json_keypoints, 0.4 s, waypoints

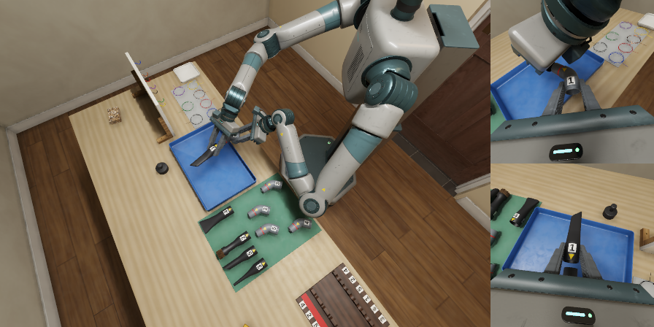R 657 306 111, 36 51 -78, 76 -65 -8, 36. L 564 230 116, 73 -2 -68, -1 -100 2, 36. Camera 449 768 995, 6 -42 -90, -99 -12 -1
{"right": {"points": [613.7, 244.3, 204.9, 635.9, 323.8, 113.5, 678.0, 287.6, 109.2]}, "left": {"points": [476.2, 232.2, 198.1, 563.8, 201.5, 116.9, 564.3, 257.7, 115.7]}}

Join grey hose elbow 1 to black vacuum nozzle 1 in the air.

{"right": {"points": [612.6, 243.1, 205.2, 638.5, 319.6, 113.5, 673.2, 289.7, 109.9]}, "left": {"points": [478.1, 234.1, 198.3, 565.4, 208.4, 116.7, 565.9, 255.0, 115.8]}}
